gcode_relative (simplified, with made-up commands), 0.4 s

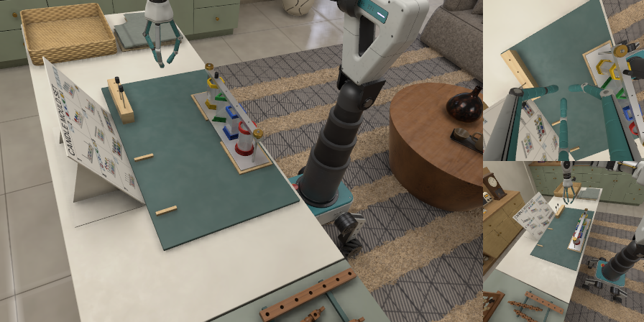R 581 -316 988, -1 2 -100, -54 84 2, 25, tips 0 -19 199, 16 10 200, -16 10 200. Base. Camera 881 711 1664, -37 -58 -73, -89 44 10

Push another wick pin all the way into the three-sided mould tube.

G91 G1 X88.4 Y-25.2 Z-13.2 A-0.2 B-0.2 C0.0 S25.2
